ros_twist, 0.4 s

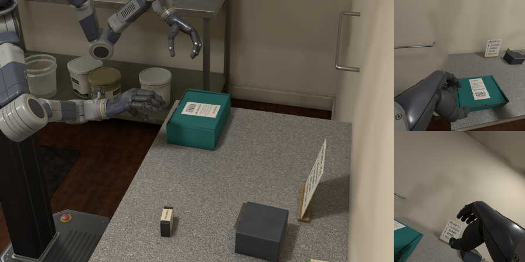R 481 -106 176, 87 18 -45, 46 2 89, 51, tips 15 14 125, 21 79 126, 4 80 125, -13 79 121, -28 81 110. L 472 202 211, 9 -58 -81, -99 -17 2, 50, tips 15 -14 124, 21 -79 125, 4 -79 125, -13 -80 121, -27 -82 109. Base. Camera 948 -1370 1031, -22 79 -57, 96 26 0

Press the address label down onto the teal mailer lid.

finished: true
